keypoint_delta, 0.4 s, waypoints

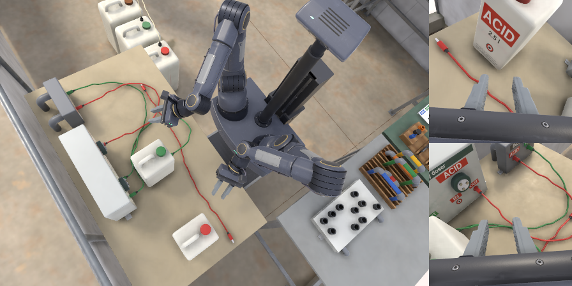R -90 977 451, -73 68 6, 10 1 100, 34. L 186 1083 170, -40 65 -65, -92 -26 30, 34. Base. Camera 1238, 14 93 33, 99 -15 0

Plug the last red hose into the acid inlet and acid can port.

R464555565501501583547500568 L485506459575512461583499496 B500500500
